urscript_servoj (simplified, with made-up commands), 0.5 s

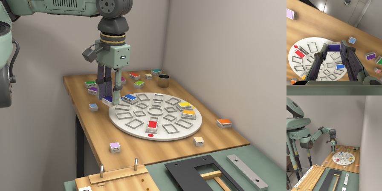R joints -89 102 70 134 67 96 110, 525 106 73, -1 0 -100, -38 93 0, 35. Torso joints 565. Camera 291 -616 438, 38 82 -43, 92 -38 8
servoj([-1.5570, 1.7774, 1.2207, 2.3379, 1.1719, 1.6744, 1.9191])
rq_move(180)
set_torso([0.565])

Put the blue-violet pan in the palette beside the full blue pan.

servoj([-1.5184, 1.8468, 1.3397, 2.1874, 1.1997, 1.5956, 1.4546])
rq_move(192)
